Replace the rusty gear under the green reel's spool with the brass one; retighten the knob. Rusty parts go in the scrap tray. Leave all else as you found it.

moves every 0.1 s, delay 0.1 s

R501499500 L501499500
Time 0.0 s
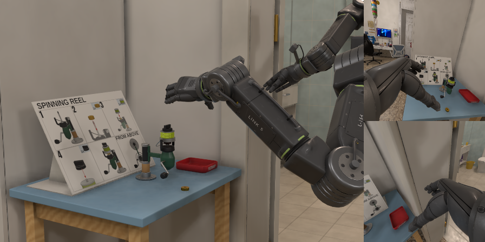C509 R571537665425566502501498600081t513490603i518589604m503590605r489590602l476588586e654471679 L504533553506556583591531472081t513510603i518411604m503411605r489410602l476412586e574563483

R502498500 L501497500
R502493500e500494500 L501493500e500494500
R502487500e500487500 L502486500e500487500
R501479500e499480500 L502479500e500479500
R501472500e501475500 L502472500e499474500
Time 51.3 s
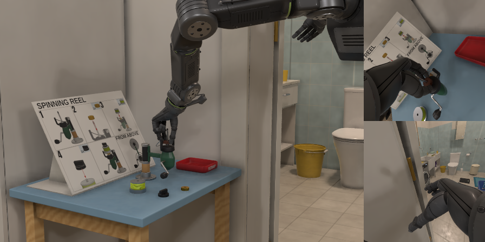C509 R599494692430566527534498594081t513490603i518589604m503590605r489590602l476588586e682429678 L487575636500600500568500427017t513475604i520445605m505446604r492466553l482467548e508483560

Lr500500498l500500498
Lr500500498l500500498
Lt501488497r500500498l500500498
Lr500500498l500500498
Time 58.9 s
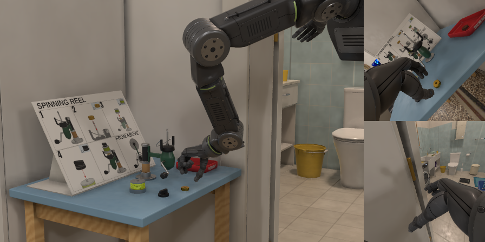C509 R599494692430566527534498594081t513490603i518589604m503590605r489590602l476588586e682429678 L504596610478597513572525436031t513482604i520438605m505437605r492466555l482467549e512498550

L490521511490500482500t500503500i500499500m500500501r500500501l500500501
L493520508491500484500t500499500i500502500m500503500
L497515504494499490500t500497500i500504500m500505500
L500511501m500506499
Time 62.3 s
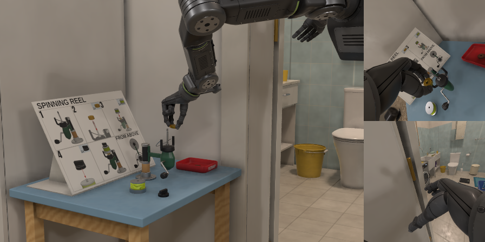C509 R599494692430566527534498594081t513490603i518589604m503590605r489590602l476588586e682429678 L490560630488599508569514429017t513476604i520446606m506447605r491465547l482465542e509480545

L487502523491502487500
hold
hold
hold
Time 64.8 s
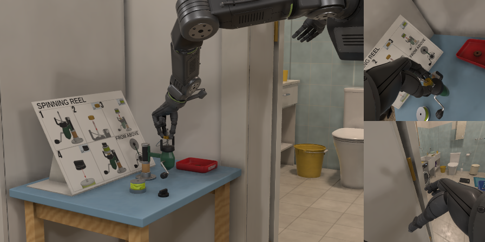C509 R599494692430566527534498594081t513490603i518589604m503590605r489590602l476588586e682429678 L487572636500600500568500427017t513476604i520446606m506447605r491465547l482465542e508485557

L501506500500500500500
hold
hold
hold
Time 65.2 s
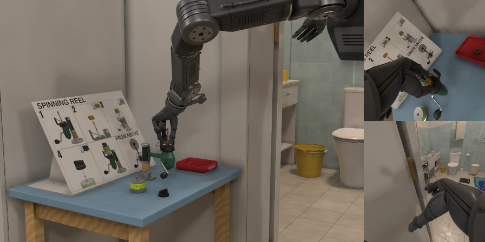C509 R599494692430566527534498594081t513490603i518589604m503590605r489590602l476588586e682429678 L487575636500600500568500427017t513476604i520446606m506447605r491465547l482465542e508486558

Lt500494499i500503499m500503499
L501498499t499500500i500501500m500501500
Lt500501500i500499500m500499500
L501497499t500501500i500498500m500498500
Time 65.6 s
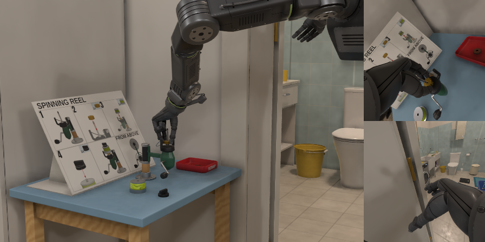C509 R599494692430566527534498594081t513490603i518589604m503590605r489590602l476588586e682429678 L487574636500600500568500427019t513478605i520446606m506446606r491465547l482465542e508485558

L502494500t500502500i500497500m500497500
L502491500t500502500i500497500m500497500
L502485500t500504500i500495500m500495500r500500501l500501503
L501479499t500502500r500501505
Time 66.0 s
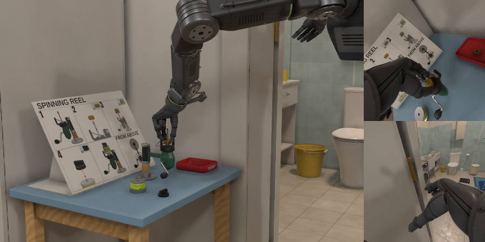C509 R599494692430566527534498594081t513490603i518589604m503590605r489590602l476588586e682429678 L487572636500600500568500427026t513480605i520442606m506442606r491465547l481465543e508484557

L501473499i500498500r500501504l501502505
L500470498501500501500t500501500i500499500m500498500r500500504l501501502e499487490
L499475494504499506500t500506500i500494500m500493500r500501504l500500501e500489486
L496483486508497513500t500512500i500488500m500488500r500501504l500500501e502496480
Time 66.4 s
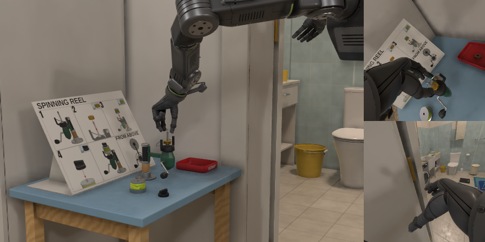C509 R599494692430566527534498594081t513490603i518589604m503590605r489590602l476588586e682429678 L486563635496600502569504427036t513485605i520436606m506436606r491466553l482467547e508481553

L491497475511496517500t500514500i500486500m500487500e505505474
L485509466511495518500
L480521458508494515500l500500501
L477530454505493511500l500500501
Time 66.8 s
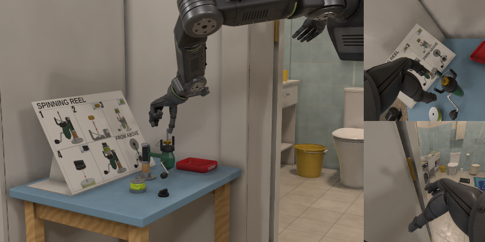C509 R599494692430566527534498594081t513490603i518589604m503590605r489590602l476588586e682429678 L481565626479597511570523432059t513496605i520425606m506425606r491467555l482467548e510482545

L476537453503493507500l501500501
L477542455502493505500l501500501
L481544461502493503500
L485543469502493502500l500500501
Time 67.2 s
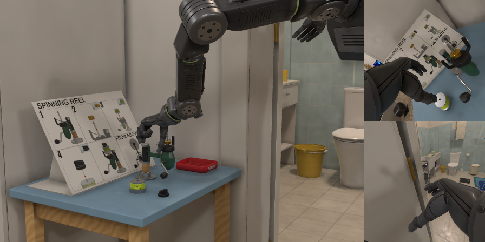C509 R599494692430566527534498594081t513490603i518589604m503590605r489590602l476588586e682429678 L472580611472595513574530440060t513497605i520424606m506425606r491467555l482467549e511487543

L491536479502494502500
L496528488502495503500e501518516
L499517494
hold
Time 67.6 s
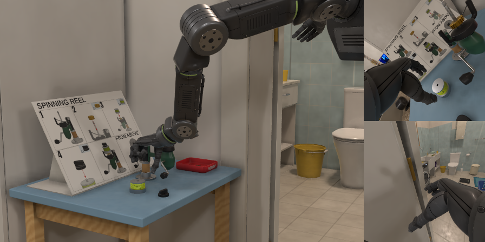C509 R599494692430566527534498594081t513490603i518589604m503590605r489590602l476588586e682429678 L470589607469594513576533444060t513497605i520424606m506425606r491467555l482467550e511493547

hold
hold
hold
L497501502497499494500t500499500i500499500m500501500
L493504505494499488500t500494500i500502500m500503499
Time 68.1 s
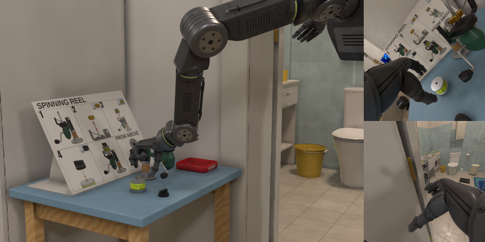C509 R599494692430566527534498594081t513490603i518589604m503590605r489590602l476588586e682429678 L470589606469594513576533445060t513497605i520424606m506425606r491467555l482467550e511493547

L489508508493499483500t500499500i500501500m500501500
L488513510492500481500t500496500m500502500
L489517509493500481500t500502500i500501500m500499500
L492519508494500483500
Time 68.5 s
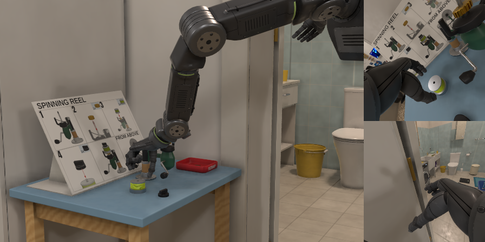C509 R599494692430566527534498594081t513490603i518589604m503590605r489590602l476588586e682429678 L467593608487599504581514443055t513494605i520425606m506427605r491467555l482467550e510493553

L495518505496500488500t500502500
L498517502
L500514501
L501510499
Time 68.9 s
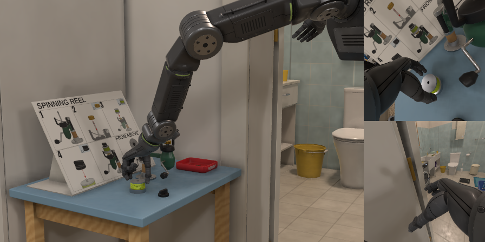C509 R599494693430566527534498594081t513490603i518589604m503590605r489590602l476588586e682429678 L466600610500600500582500443056t513495605i520426606m506426605r491467555l482467550e511496561

hold
L501502499
hold
Lt500498500i500502500m500503500
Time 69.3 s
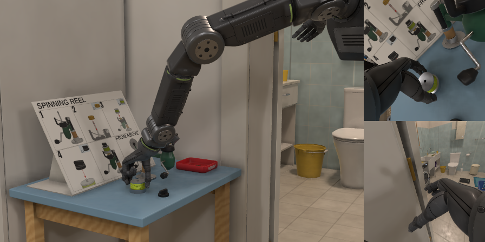C509 R599494692430566527534498594081t513490603i518589604m503590605r489590602l476588586e682429678 L465602610500600500582500443056t513495605i520426606m506426605r491467555l482467550e511498561

Lt500496500i500504500m500505500
hold
Lt500496500i500504500m500505500
Lt500496500i500504500m500505500
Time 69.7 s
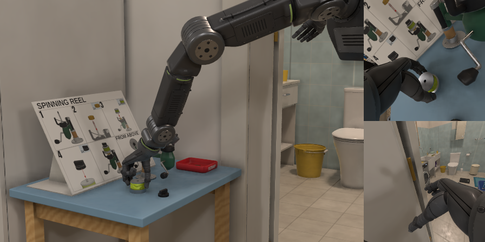C509 R599494692430566527534498594081t513490603i518589604m503590605r489590602l476588586e682429678 L465602610500600500582500443048t513491605i520430606m506431605r491467555l482467550e511498561

Lt500496500i500504500m500505500
Lt500496500i500505500m500505500
Lt500501500i500505500m500499500
Lt500498500i500501500m500501500
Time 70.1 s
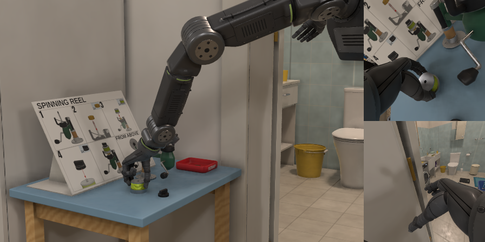C509 R599494692430566527534498594081t513490603i518589604m503590605r489590602l476588586e682429678 L465602610500600500582500443043t513490605i520434606m506434605r491467555l482467550e511498561

Lt500489499i499503499m500504499r500499499l501500499
Lt501482497i499506499m499508498r500500497l501500498
Lt501481497i499509499m499509498
Lt502481496i499511498m500511497l500500498
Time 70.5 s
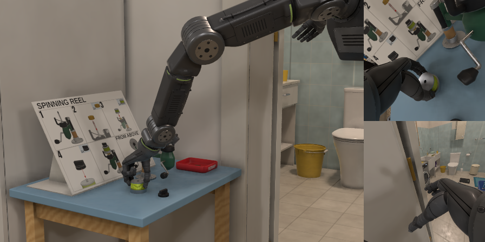C509 R599494692430566527534498594081t513490603i518589604m503590605r489590602l476588586e682429678 L465602610500600500582500443041t513488605i520434606m505435605r491467553l482467548e511498561

Lr500500498l500500498
Lr500500498
Lt501481497m500509498r500500498l501499498
hold
Lr500500498l500499498
hold
L502497500
L502494500i499509499r500499498l500499499
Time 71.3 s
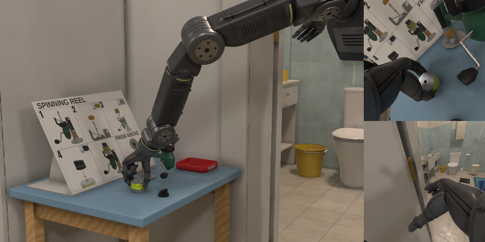C509 R599494692430566527534498594081t513490603i518589604m503590605r489590602l476588586e682429678 L465602610500600500582500443040t513489604i520435605m505436605r492467549l482466544e511498561

L502487499501500503500
L503479499503501508500
L504466500505502513500
L506452503506504516500r500499499
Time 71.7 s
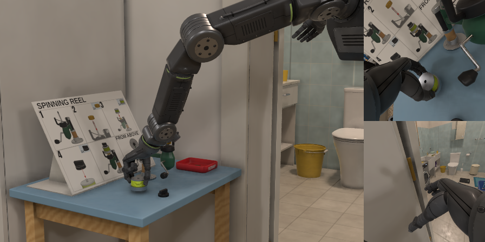C509 R599494693430566527534498594081t513490603i518589604m503590605r489590602l476588586e682429678 L466598610495600501582505443040t513488604i520435605m505436605r492466548l482465543e511495556

L509441508506505516500
L513436513506506513500
L518436519504506508500e499472476
L522438525502507504500e499473483
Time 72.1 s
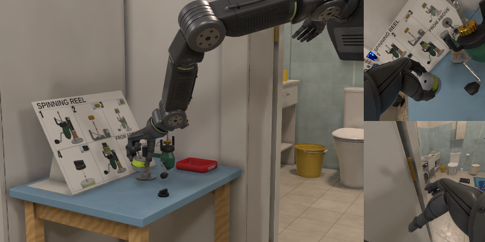C509 R599494692430566527534498594081t513490603i518589604m503590605r489590602l476588586e682429678 L468580613479597508577521439040t513488604i520435605m505436605r492465547l482465543e510486544

L527443531501507500500
L532450536500507498500
L535459540499507495500
L535470542496507490500
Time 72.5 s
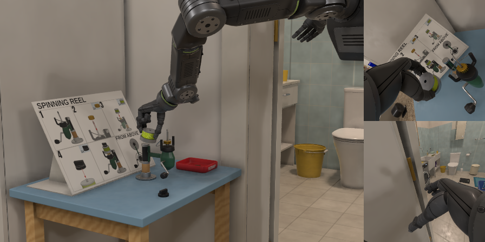C509 R599494692430566527534498594081t513490603i518589604m503590605r489590602l476588586e682429678 L476562623479597511572523434040t513488604i520435605m505436605r492465547l482465543e510480542

L530483538493506486500
L522496529490505484500
L514502518490504486500
L507502509
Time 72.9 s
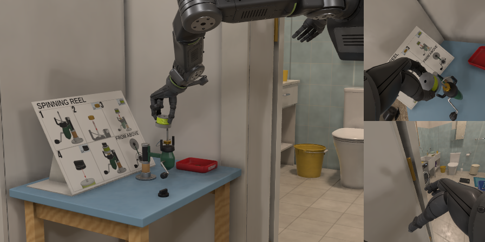C509 R599494693430566527534498594081t513490603i518589604m503590605r489590602l476588586e682429678 L486557634494600504570507429040t513488604i520435605m505436605r492465547l482465543e508479550

hold
hold
L502499499500500499500
hold
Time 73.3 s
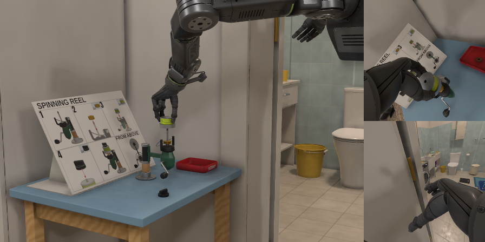C509 R599494692430566527534498594081t513490603i518589604m503590605r489590602l476588586e682429678 L487558636499600499569500427040t513488604i520435605m505436605r492465547l482465543e508479552

L501499500
hold
hold
L501499499
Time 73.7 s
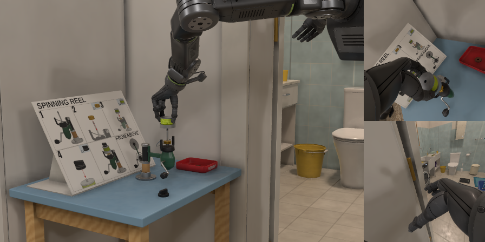C509 R599494692430566527534498594081t513490603i518589604m503590605r489590602l476588586e682429678 L487558636500600500569499427040t513488604i520435605m505436605r492465547l482465543e508479552

L501501499
L501502499
L501504500
L501504500
L501505500
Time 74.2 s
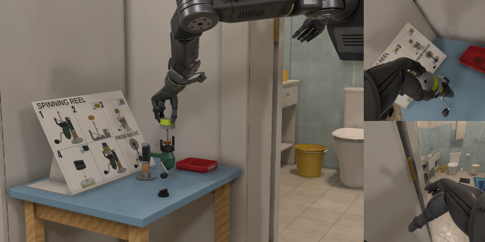C509 R599494692430566527534498594081t513490603i518589604m503590605r489590602l476588586e682429678 L487559636500600500569499427040t513488604i520435605m505436605r492465547l482465543e508479552

hold
L502501499
hold
hold
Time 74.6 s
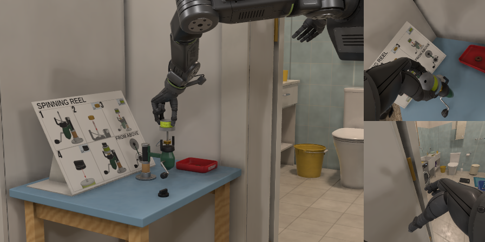C509 R599494692430566527534498594081t513490603i518589604m503590605r489590602l476588586e682429678 L487560636500600500569499427040t513488604i520435605m505436605r492465547l482465543e508480553

hold
L501504499
L501510500
L501517500
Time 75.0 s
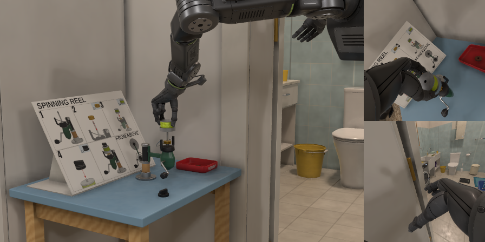C509 R599494692430566527534498594081t513490603i518589604m503590605r489590602l476588586e682429678 L487562636500600499569499427040t513488604i520435605m505436605r492465547l482465543e508480553

L501520500
L501518500
L502514499
hold
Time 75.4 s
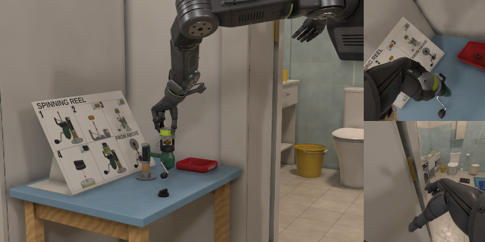C509 R599494692430566527534498594081t513490603i518589604m503590605r489590602l476588586e682429678 L487568636500600499569499427040t513488604i520435605m505436605r492465547l482465543e508483555

L502503499
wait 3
L501499500t501490499i499505499m500505499
Lt501500500i500500501m500501500
L501498500t500501500i500499500m500499500
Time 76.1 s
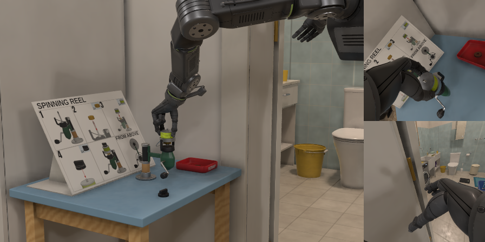C509 R599494692430566527534498594081t513490603i518589604m503590605r489590602l476588586e682429678 L487569636500600500569499427041t513489605i520435605m505436605r492465547l482465543e508483556

L501497499t500501500i500498500m500498500
L501494499t500501500i500498500m500498500
L501491499t500502500i500497500m500497500
L502485500t500506500i500494500m500493500r500501503l500502502e499492498
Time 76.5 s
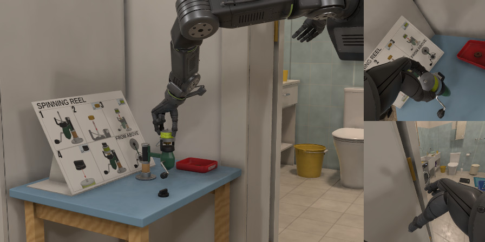C509 R599494692430566527534498594081t513490603i518589604m503590605r489590602l476588586e682429678 L487568636500600500569499427046t513491605i520432606m505433605r492465547l482465543e508483555

L502481498501500501500t500504500l500501503e499490496
L503480492504499506500r500501506l500502504e501493485
L504484484507498512500
L505492470510497516500l500500501
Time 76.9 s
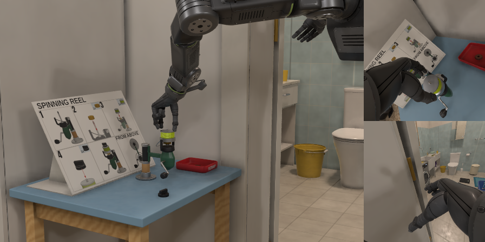C509 R599494693430566527534498594081t513490603i518589604m503590605r489590602l476588586e682429678 L487562634495600503569505428056t513495605i520427606m506427605r492466553l482467547e508480551

L506501458510496517500r500500502l501500501
L507510448508495514500r500500502l501500501
L507519443505495510500t500497500i500501500m500503500r500500502l501501503
L507527442503494507500t500492500i500507500m500508500
